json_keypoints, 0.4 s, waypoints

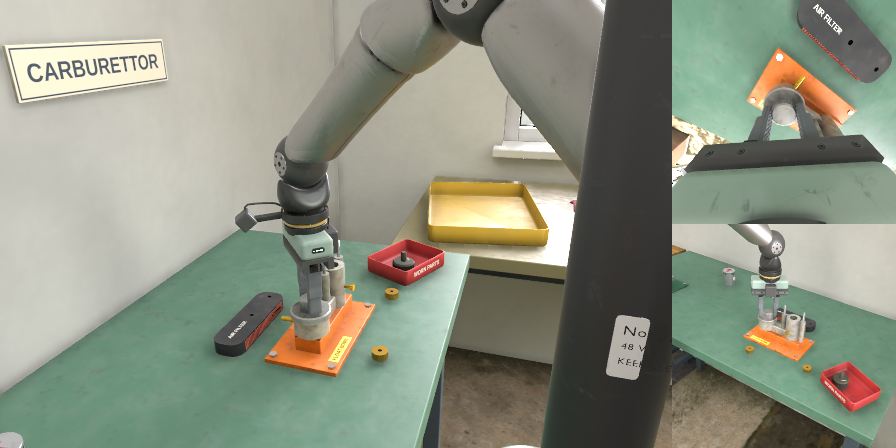R 313 489 93, 0 0 -100, 76 65 0, 34. Camera -312 202 482, 87 33 -36, 35 -94 -3
{"arm": {"points": [313.4, 489.7, 213.3, 292.8, 471.9, 93.4, 334.1, 506.9, 93.3]}}

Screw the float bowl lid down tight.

{"arm": {"points": [313.9, 489.4, 214.2, 287.0, 467.9, 94.2, 340.5, 510.2, 94.1]}}
